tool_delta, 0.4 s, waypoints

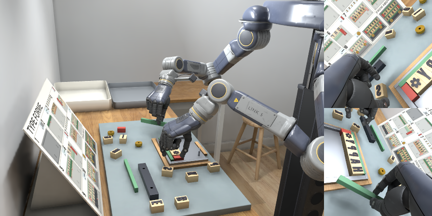R 3 437 1042, -6 99 -10, -44 -12 -89, 0, tips 15 36 124, 16 56 126, 7 44 66, -9 40 58, -21 40 53. L 46 436 788, -6 100 -1, 100 6 2, 24, tips 15 -20 124, 15 -74 125, 6 -44 74, -10 -40 66, -22 -39 58. Base. Camera 518, 1 35 94, 100 -3 0

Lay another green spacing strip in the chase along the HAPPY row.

R589545505500494558500t502513496i502488496m500501497r500501498l500502497 L467479505479500523500t500500500i500500500m500500500r500500500l500500500 B500500500
